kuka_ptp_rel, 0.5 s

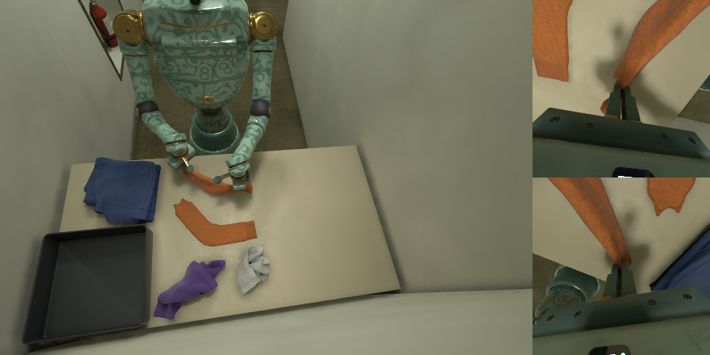R joints 29 5 -29 96 84 -155 58, 435 -117 106, -1 -1 -100, 65 -76 0, 4. L joints 49 0 -30 61 65 -126 -16, 546 104 108, 0 0 -100, -100 -5 0, 5. Torso joints 409. Base. Camera 995 66 1186, -40 14 -90, 13 99 10

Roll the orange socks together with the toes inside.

R: PTP_REL {A1 0.40, A2 0.35, A3 -0.49, A4 0.15, A5 1.18, A6 -0.50, A7 1.09}
R: GRIP(1.6)
L: PTP_REL {A1 0.12, A2 -0.08, A3 0.06, A4 0.01, A5 0.14, A6 -0.26, A7 0.17}
L: GRIP(1.6)
